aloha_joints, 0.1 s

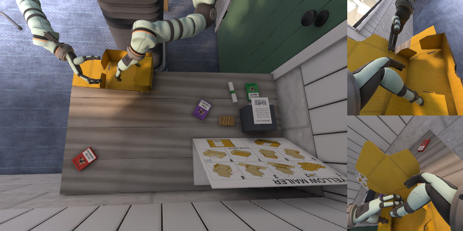R joints 22 38 -21 107 86 -43 86, 506 -96 885, 2 100 -6, 88 -5 -46, 70, tips 13 -2 104, 18 80 105, 4 81 105. L joints 50 27 -40 102 73 -90 30, 486 11 833, -2 4 -100, -56 83 4, 81, tips 15 10 104, 18 -88 105, 4 -90 105. Torso joints 213. Base. Camera 813 144 1500, -20 7 -98, 1 100 7
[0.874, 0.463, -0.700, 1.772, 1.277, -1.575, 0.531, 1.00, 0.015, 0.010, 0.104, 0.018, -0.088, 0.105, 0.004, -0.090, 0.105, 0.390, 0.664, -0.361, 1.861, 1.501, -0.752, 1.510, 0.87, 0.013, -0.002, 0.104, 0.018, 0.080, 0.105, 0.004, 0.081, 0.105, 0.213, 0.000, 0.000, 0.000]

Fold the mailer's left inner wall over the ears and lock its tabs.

[0.846, 0.464, -0.690, 1.771, 1.253, -1.525, 0.480, 0.88, 0.011, -0.008, 0.106, 0.018, -0.088, 0.105, 0.004, -0.090, 0.105, 0.387, 0.615, -0.385, 1.832, 1.436, -0.746, 1.566, 0.88, 0.012, -0.002, 0.105, 0.018, 0.081, 0.106, 0.003, 0.081, 0.105, 0.213, 0.000, 0.000, 0.000]
